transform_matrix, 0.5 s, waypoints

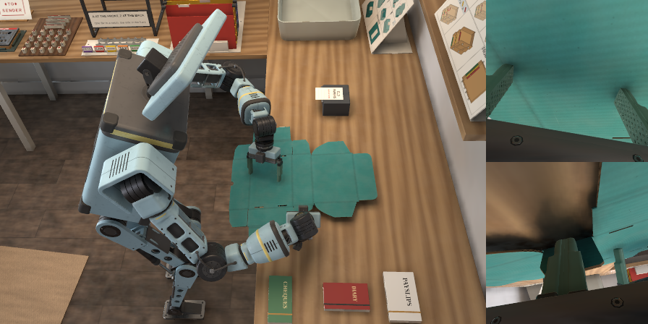R 544 -148 804, 6 71 -70, -100 8 0, 0. L 419 65 779, -4 -29 -96, 89 -45 10, 110. Base. Camera 414 -1178 2265, -4 66 -75, 100 -2 -7
right matrix: -0.057 -0.996 0.062 0.544 -0.697 0.084 0.712 -0.148 -0.715 -0.003 -0.699 0.804; gripper: 0.000
left matrix: 0.461 0.887 -0.039 0.419 0.844 -0.451 -0.291 0.065 -0.275 0.102 -0.956 0.779; gripper: 0.110
base: 0.000 0.000 0.000

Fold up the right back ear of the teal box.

right matrix: -0.056 -0.997 0.060 0.549 -0.697 0.082 0.712 -0.079 -0.714 -0.002 -0.700 0.822
left matrix: 0.430 0.893 -0.134 0.422 0.844 -0.450 -0.290 0.065 -0.319 0.012 -0.948 0.773
